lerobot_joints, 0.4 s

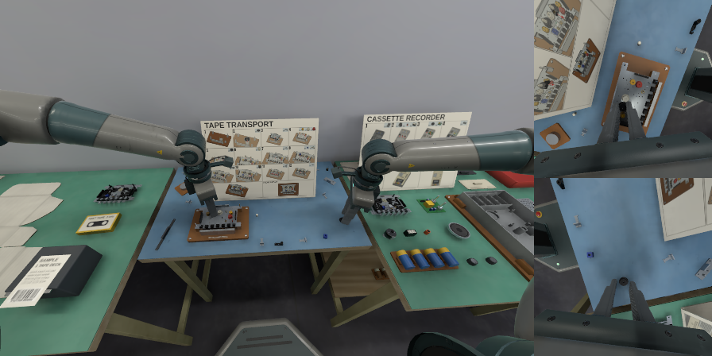R joints 104 59 -118 128 -94 73 1, 466 -306 30, 0 0 -100, 92 -38 0, 29. L joints 108 34 -119 120 -86 66 15, 508 154 49, 0 0 -100, -92 -40 0, 16. Torso joints 631. Base. Camera 137 -7 559, 71 -5 -70, -7 -100 0
{"right_j1.pos": 104.1, "right_j2.pos": 58.8, "right_j3.pos": -118.1, "right_j4.pos": 128.1, "right_j5.pos": -94.1, "right_j6.pos": 72.9, "right_j7.pos": 0.6, "right_grip.pos": 23, "left_j1.pos": 107.7, "left_j2.pos": 34.0, "left_j3.pos": -119.3, "left_j4.pos": 120.3, "left_j5.pos": -86.4, "left_j6.pos": 66.3, "left_j7.pos": 15.1, "left_grip.pos": 12, "t1.pos": 630.8, "forward.pos": 0.0, "left.pos": 0.0, "turn_left.pos": 0.0}

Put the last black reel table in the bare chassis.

{"right_j1.pos": 104.1, "right_j2.pos": 58.8, "right_j3.pos": -118.1, "right_j4.pos": 128.1, "right_j5.pos": -94.1, "right_j6.pos": 72.9, "right_j7.pos": 0.6, "right_grip.pos": 23, "left_j1.pos": 107.7, "left_j2.pos": 34.0, "left_j3.pos": -119.3, "left_j4.pos": 120.2, "left_j5.pos": -86.3, "left_j6.pos": 66.4, "left_j7.pos": 15.0, "left_grip.pos": 24, "t1.pos": 630.8, "forward.pos": 0.0, "left.pos": 0.0, "turn_left.pos": 0.0}
